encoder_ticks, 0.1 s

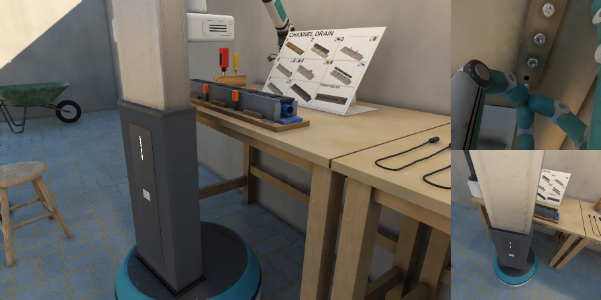R joints -8 69 61 0 50 64, 735 102 901, 0 0 -100, 57 -82 0, 5, tips 0 -10 132, 91 -30 144, 7 8 132, -7 9 132, -91 -30 144. Torso joints 823. Base. Camera -586 -859 1100, 64 69 -34, 73 -68 -1
1951,2830,2739,2049,2621,2772,5,0,-10,132,91,-30,144,7,8,132,-7,9,132,-91,-30,144,823,0,0,2048

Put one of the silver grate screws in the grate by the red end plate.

1944,2779,2785,2048,2627,2802,0,0,-5,128,89,-29,145,4,4,129,-3,5,128,-89,-29,145,823,0,0,2048
